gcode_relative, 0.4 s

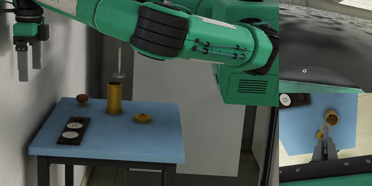R 456 -77 255, 0 1 -100, 2 -100 -1, 9. L 640 353 261, 0 0 -100, 0 -100 0, 110. Camera 335 1450 557, 3 -95 -30, -100 -4 4

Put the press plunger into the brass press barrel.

T1 G91 G1 X13.7 Y-25.7 Z-11.5 A0.0 B0.0 C0.0 S0.5
T2 G91 G1 X0.1 Y-0.4 Z-0.2
